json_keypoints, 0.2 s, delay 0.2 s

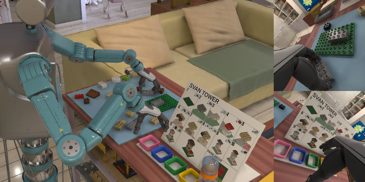R 467 -322 989, 0 0 -100, 100 0 0, 96, tips 15 -12 123, 21 106 124, 4 106 125. L 621 231 832, 0 0 -100, -92 39 0, 60, tips 15 -9 124, 21 -84 125, 4 -84 125. Base. Camera 114 -1454 1852, 22 84 -50, 97 -25 1
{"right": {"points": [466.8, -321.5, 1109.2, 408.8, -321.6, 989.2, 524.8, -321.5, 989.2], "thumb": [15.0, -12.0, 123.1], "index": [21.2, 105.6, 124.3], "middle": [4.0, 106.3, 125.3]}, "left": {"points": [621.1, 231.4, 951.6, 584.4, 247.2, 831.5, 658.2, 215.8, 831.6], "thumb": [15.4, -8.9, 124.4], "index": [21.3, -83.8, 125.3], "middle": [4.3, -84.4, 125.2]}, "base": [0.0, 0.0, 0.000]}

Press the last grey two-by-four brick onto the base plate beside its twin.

{"right": {"points": [466.9, -321.4, 1109.0, 408.9, -321.6, 989.0, 524.9, -321.5, 989.0]}, "left": {"points": [621.2, 231.0, 956.0, 592.4, 243.5, 836.0, 650.2, 218.9, 836.0], "thumb": [16.2, -34.2, 121.4], "index": [20.8, -68.1, 123.8], "middle": [4.3, -75.3, 123.7]}, "base": [-0.1, 0.1, 0.000]}
